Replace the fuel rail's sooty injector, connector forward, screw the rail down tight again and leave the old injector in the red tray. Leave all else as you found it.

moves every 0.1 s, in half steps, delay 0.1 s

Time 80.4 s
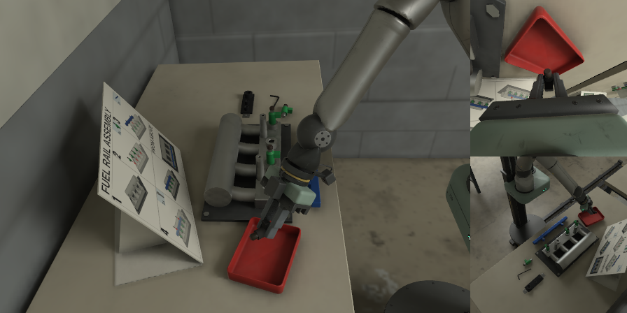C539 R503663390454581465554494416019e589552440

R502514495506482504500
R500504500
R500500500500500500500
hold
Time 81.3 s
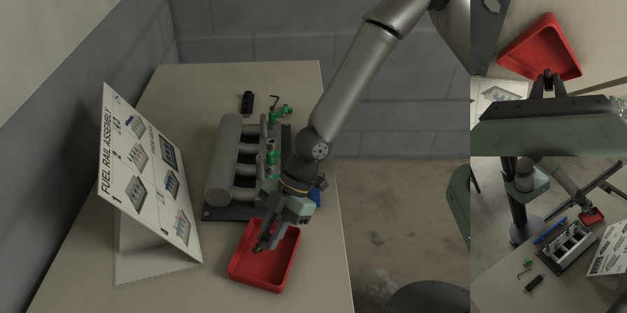C539 R503670388456582463564500423019e584557442

R500536500
R501522502
hold
hold
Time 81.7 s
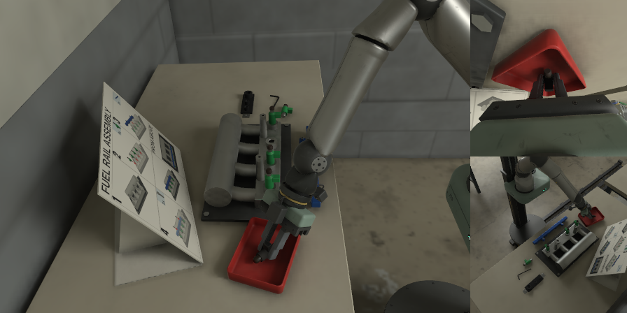C539 R503677388456582463564500423019e579561442

hold
R500500500500500500521
hold
hold
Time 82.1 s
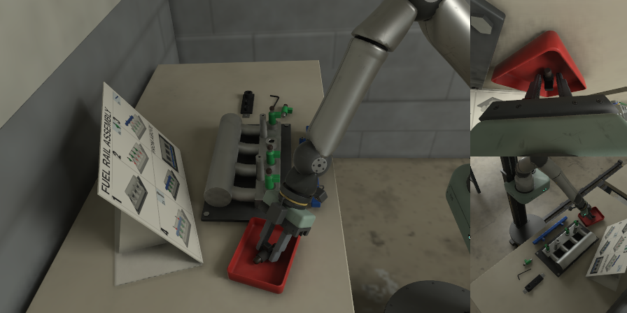C539 R503678388456582463564500423041e579561442

hold
hold
hold
R506488504
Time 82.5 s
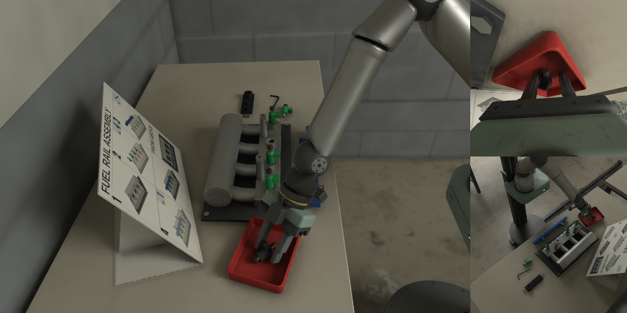C539 R503678388456582463564500423040e579561442

R513474512
R521450523504500500500
R524430535506498499500
R526416547507496496500
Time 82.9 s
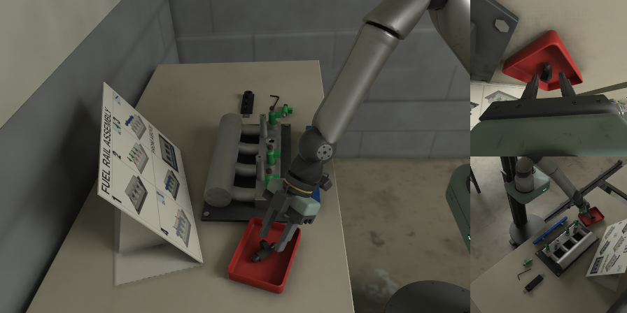C539 R506669392456583465564501423040e585557443

R524416564511494495500
R522422579512494494500
R521428590510494493500
R520440602510492493500
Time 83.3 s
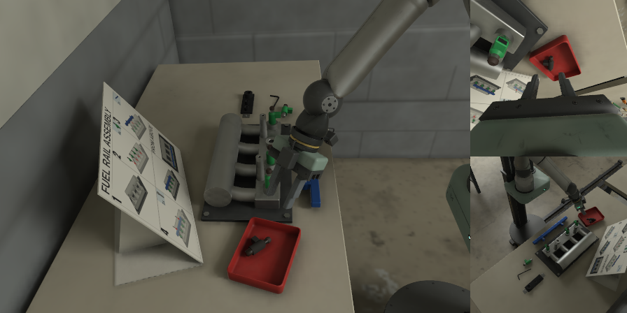C539 R512651407460587470567505426040e602548448

R519450609510490493490
R518458612507490492500
R517466614505490493500
R518472616504490494500
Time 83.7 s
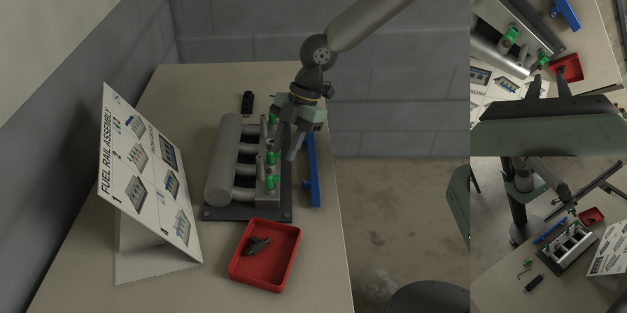C539 R516640431467591473572506431030e614546455

R518476616503490492500
R517482617503490492500
R517488617504488494500
R517492617502488495500
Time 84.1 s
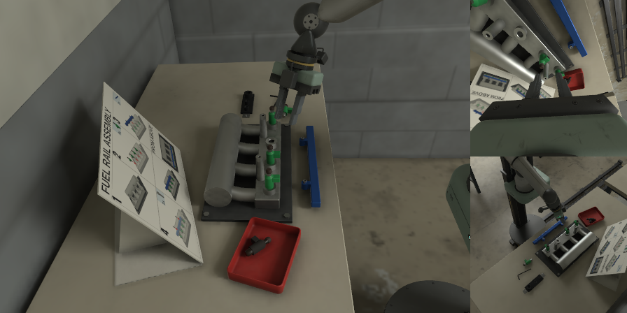C539 R520636457474593473578503437030e619549465

R515496618500488496500
R515500618500486496500
R514504616498486496500
R514510616498486496500
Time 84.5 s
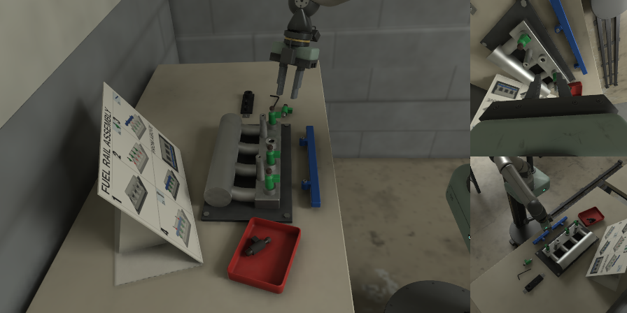C539 R523635483480593470584501446030e620556476

R514516616497484499500
R513520614497484499500
R513528614497484499500
R511538606496484500500
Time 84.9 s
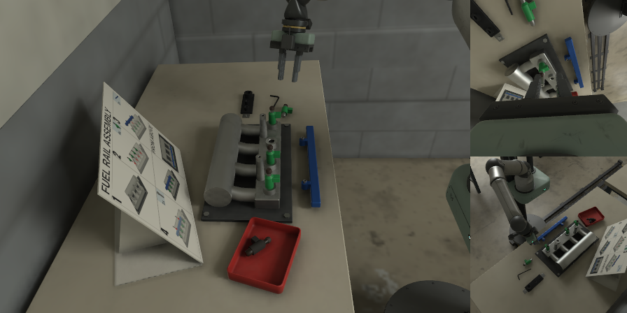C539 R526638510485593466590498457030e616570488

R510546605496484502500
R508560597496482502500
R507572584495482503500
R505584563496482504500
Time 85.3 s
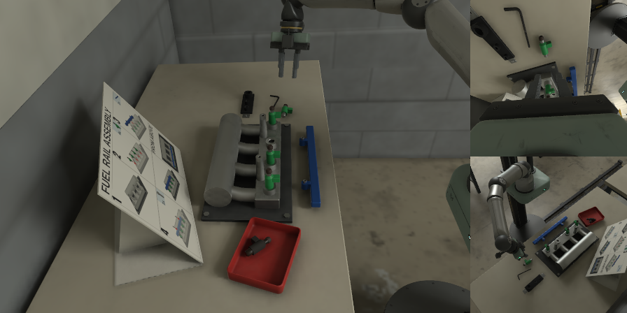C539 R529650532489591460595498469030e607589498

R504588543496482504500
R501570524497488504500
R496548511499492503500
R500522504
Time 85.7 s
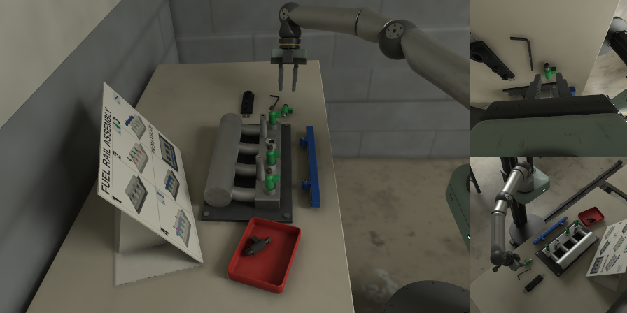C539 R529666540491589456598500480030e597610500

hold
R500500500500500500500
hold
hold
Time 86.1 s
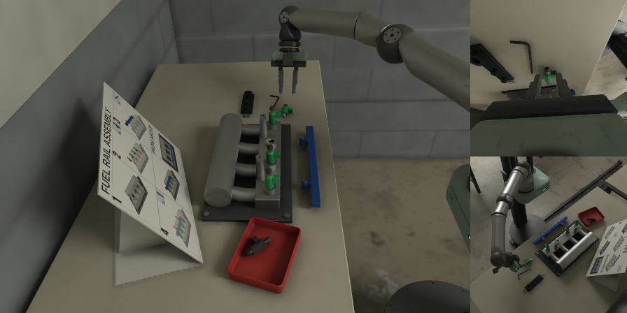C539 R529668541491589456598500481030e596613500

R500508496500502500500
R498518492500504500500
R497526486500504500500
R495532482500504500500
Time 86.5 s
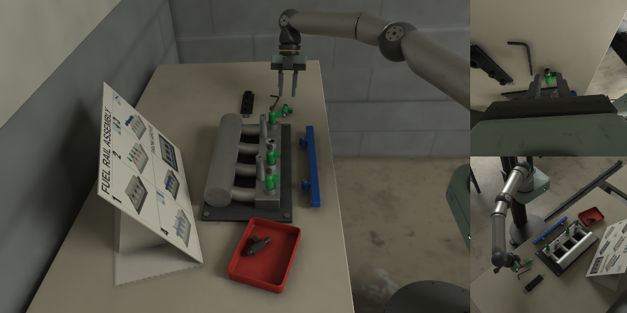C539 R529671539491589456598500480030e597612501

R497532486500504500500
R496526488e513506509
R498518492
R500510496
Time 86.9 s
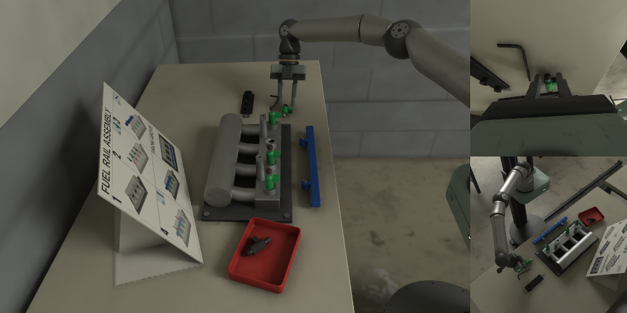C539 R528678536490589456597500478030e601611503

R498504496
hold
R500500500
R500500500500500500470
hold
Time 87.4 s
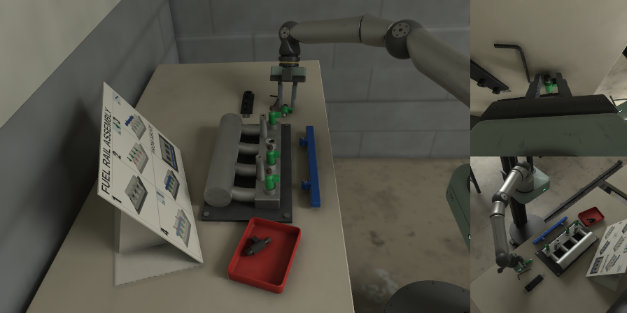C539 R528678536490589456597500478030e602611503

hold
hold
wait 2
R500490500
R501476497503498496500
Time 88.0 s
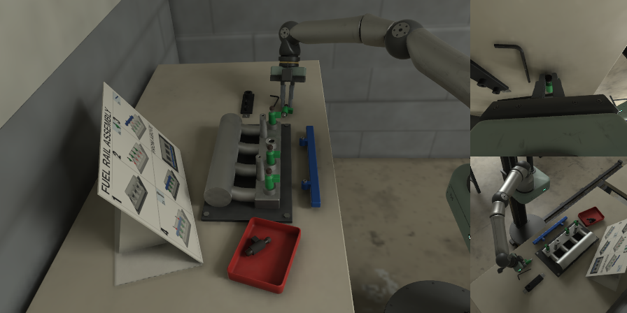C539 R528678536490589456597500478013e602611503

R500456491512496489500
R500440482522492482500
R501430466535486476500
R498428452547480469500
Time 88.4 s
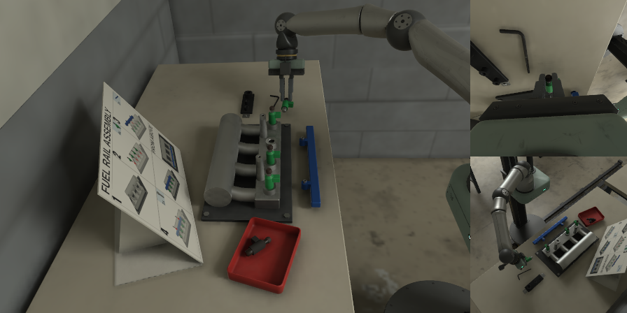C539 R528669533498593464598495481013e600602500

R493430438556476474500
R489438434560474481500
R487444430563472491500
R481448427562468498500e507402407
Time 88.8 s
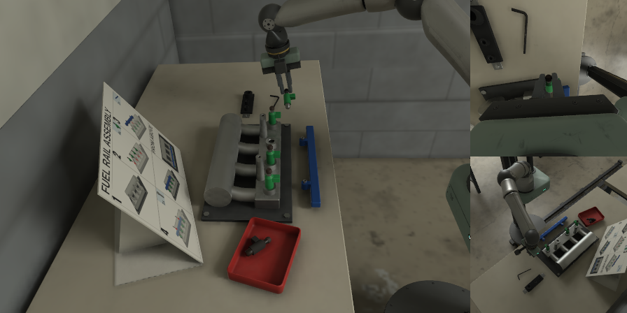C539 R527655521519598506598482492013e598576484

R479450423559464506500e514412408
R475456423556462514500e518422408
R472460422552458519500
R470464419548452523500
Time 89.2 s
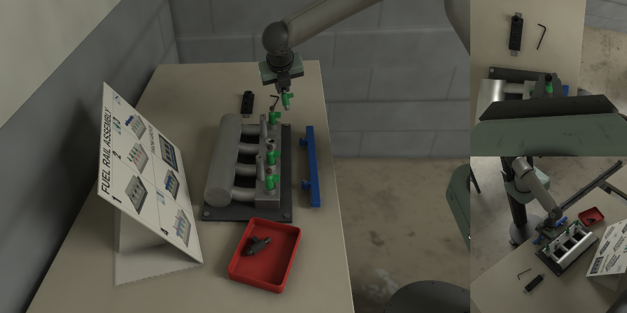C539 R522644504506584553598486511013e600556464

R471472416540448527500
R470484414534446528500e524466445
R472502422529448526500e512484471
R476520434522450522500e499498494
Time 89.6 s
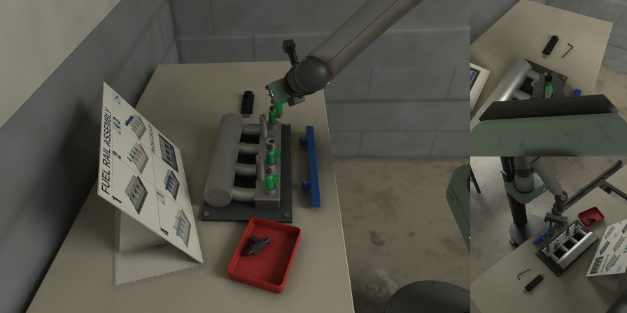C539 R516638486466561572589496546013e606545447

R481534454514462515500e487512513
R488540472507476510500
R494534488503488505500
R498522496
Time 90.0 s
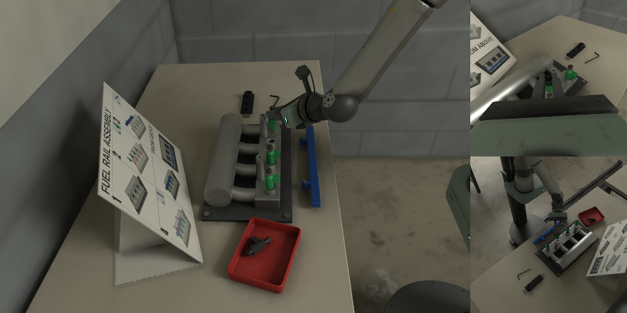C539 R512644475439546565573499569013e604547449

hold
hold
hold
hold
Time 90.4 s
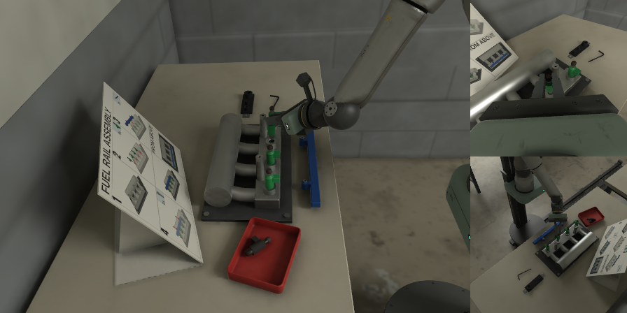C539 R512647474438546564572500570013e602549450

R500502500
R500506500
R500510500
R500510500
R500510500
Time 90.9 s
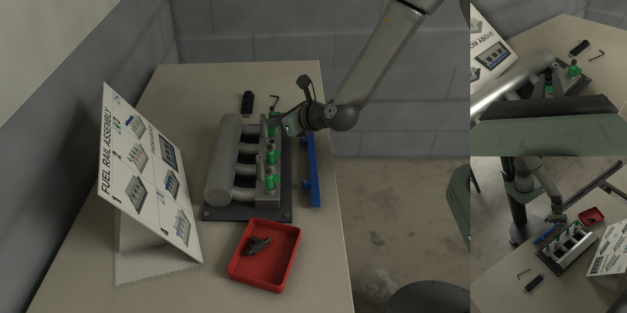C539 R512649474438546564572500570013e601549451

R501512502
R501512502
R500510500501498502500
R500510500
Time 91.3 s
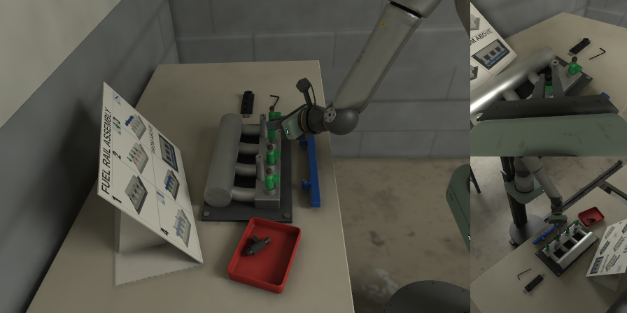C539 R512651475438546564571500570013e599551452

R502512499500500500500
R500512500
R500512500
R500510500
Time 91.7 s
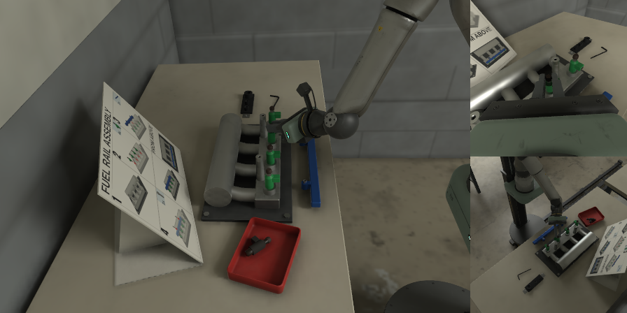C539 R512654475437545564571500570013e597553454

hold
R500500500500500500500
R500500500499500498500
hold
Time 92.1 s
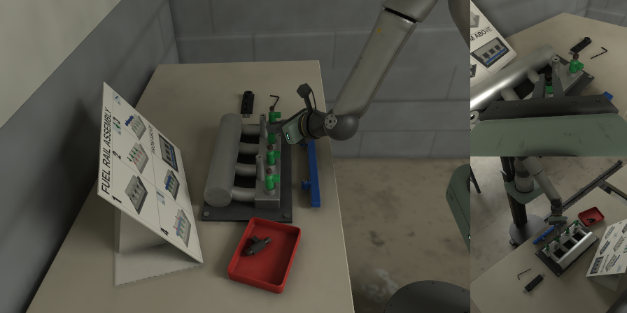C539 R512654475437544564571500570013e596553454

hold
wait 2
R500500500500500500513
R502500499
hold
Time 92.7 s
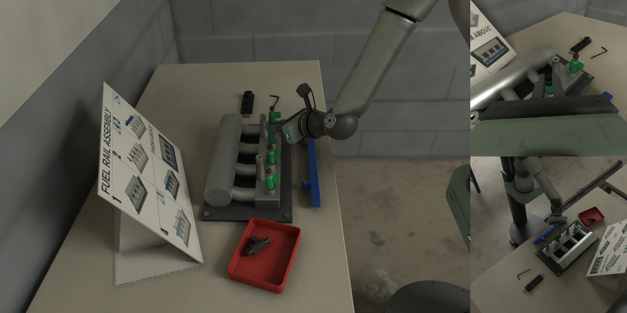C539 R512654475437545564571500570026e597553454

R500500500
hold
hold
R500500500496498496500
R498500501492494493500
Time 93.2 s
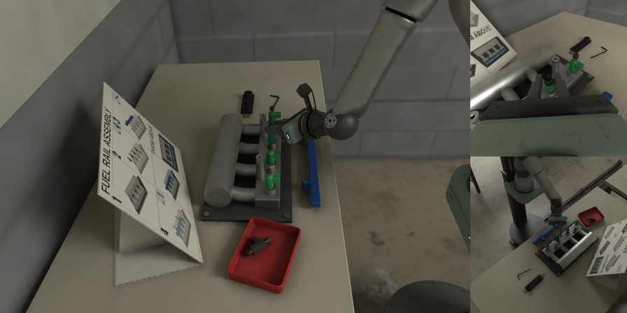C539 R512654474437545563571500570026e597553454

R497498504489492492500
R497498504488492490500
R498496501490492489500
R498498501494494492474
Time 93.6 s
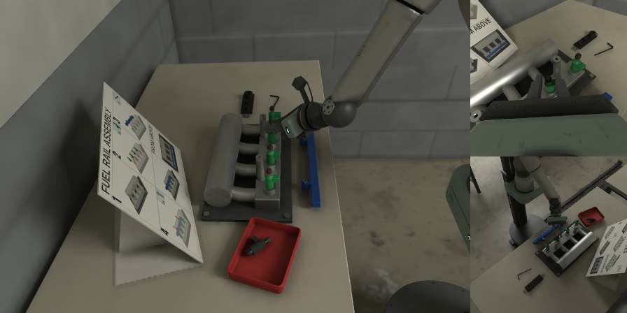C539 R511654475437554556567500574026e601550453

R498500501496496496500
hold
hold
hold
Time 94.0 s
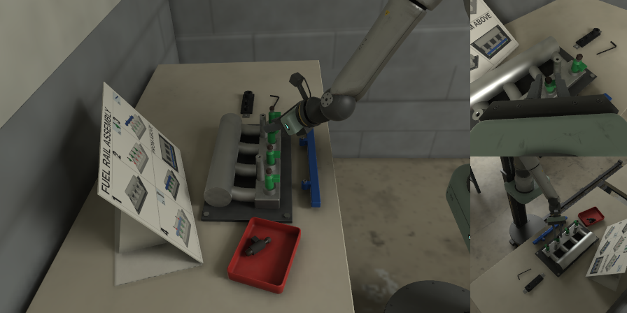C539 R511653475438558553565500576013e603549452

hold
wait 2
R501500502500506500500
R501500502500516500500
R501500502500526500500
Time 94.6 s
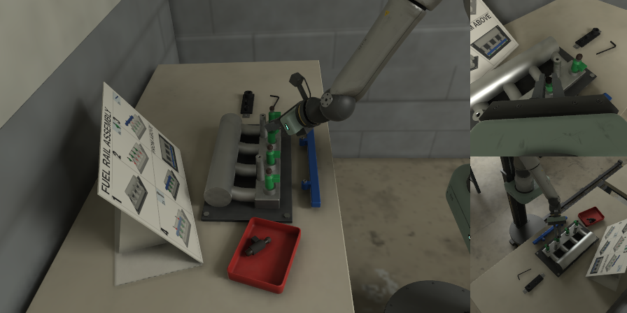C539 R511653475439558554566501575012e603549452

R502500504502536499500
R502500504502542499500
R504500503500546500500
R504500503500546500500e456528497
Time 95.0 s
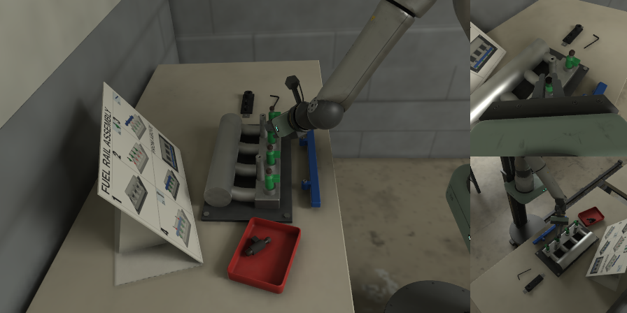C539 R511653476455558568583500555013e596551449

R503500501500546500500
R503500501500548500500
R503500501500546500500
R502502499500542500500
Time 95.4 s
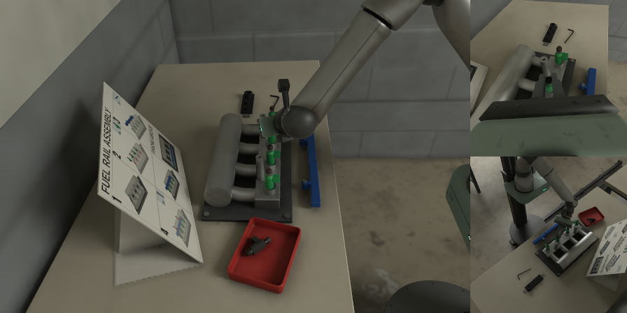C539 R512653476482558580598500522013e586558448

R502502499500538500500
R502500499500530500500
R502502499500518500500
R500502500500508500500
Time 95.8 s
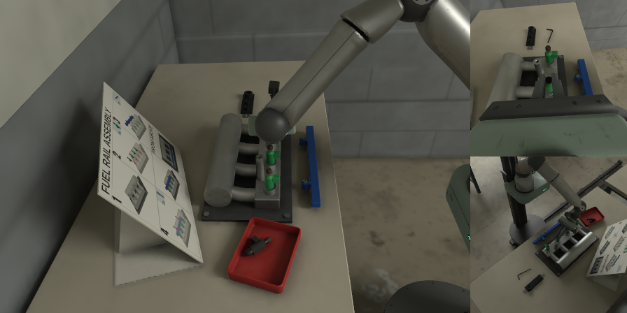C539 R513653476506558581600500493013e578564447

hold
hold
R500502500500500500540
R500502500500500500540e502502508
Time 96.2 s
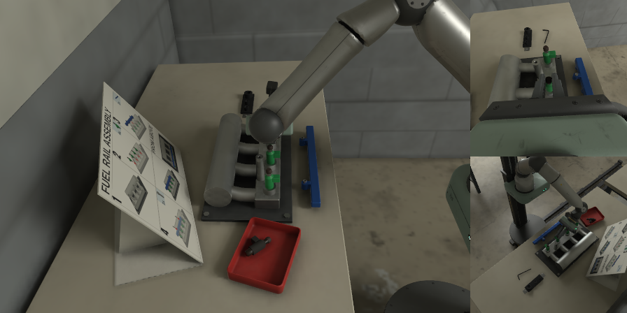C539 R513653476509557581599500489013e577565447

R500500500498498501528
hold
R500498500500500500500
hold
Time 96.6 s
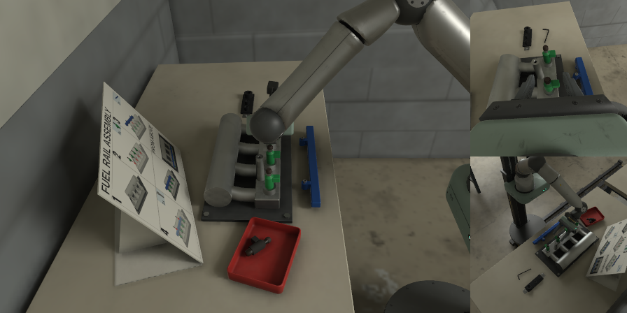C539 R513654476509558581599500489058e577565448

hold
hold
R497494490
R498486479498500501500
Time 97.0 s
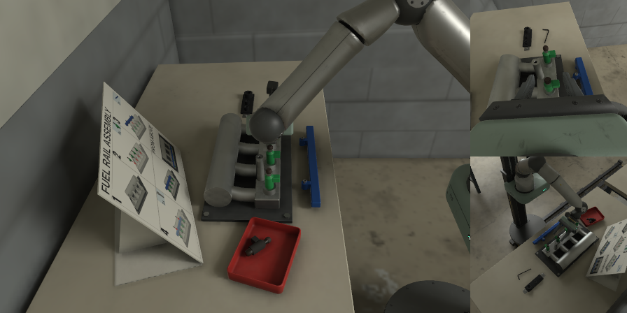C539 R513653475509558581599499489058e577565448

R507478461487500502500
R520480452474500502500
R542494454457500504500
R562512462443500506488
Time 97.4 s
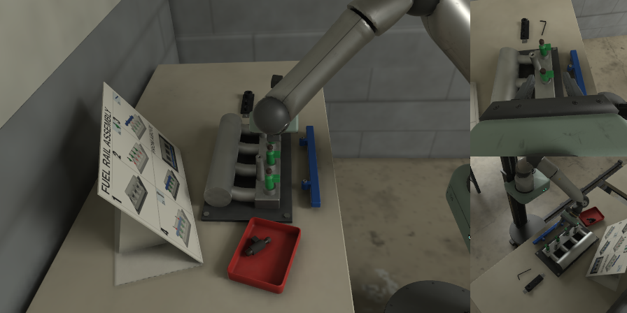C539 R516650466508569572599499490058e582561446

R575530476434500507500e598456551
R577544484429498507500e597472563
R567554491432500507500e584490569
R556554492439500508500e566510577
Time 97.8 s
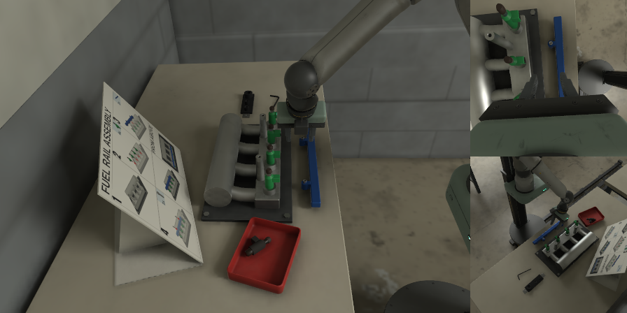C539 R532657462503595531600499490046e601551456

R535546494454500506500
R519530497469500505500
R509518495483500502500
hold
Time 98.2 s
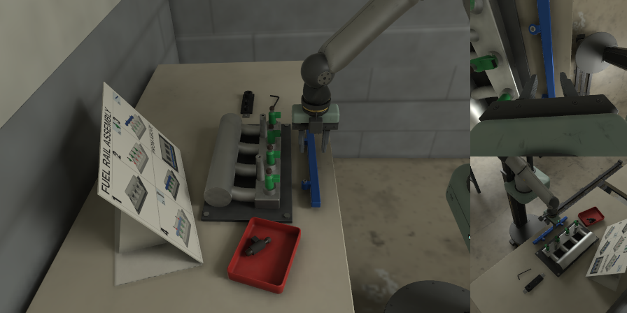C539 R538665460499600501600501491046e612554470

hold
hold
hold
hold
R500514500
